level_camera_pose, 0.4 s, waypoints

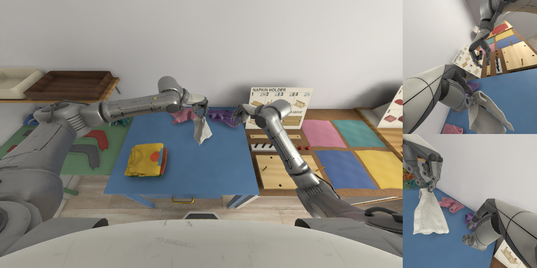R 183 553 483, -35 94 0, -28 -11 95, 6, tips 16 34 134, 17 67 135, 7 47 80, -11 43 71. L 4 513 490, 16 99 -1, -87 13 -48, 0, tips 17 -42 134, 19 -59 135, 7 -48 68, -11 -47 60. Base. Head 0 54. Camera 1577, 0 81 58, 100 0 0
R546638371465594500472489595006t500500500i500500500m500500500r500500500 L501628372516599499413513452000t500500500i500500500m500500500r500500500 B500500500 E500500

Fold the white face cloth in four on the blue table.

R543642368455589501477488596011t500497500i500505500 L498628370516599499423512437000t501484494i502515494r500501500
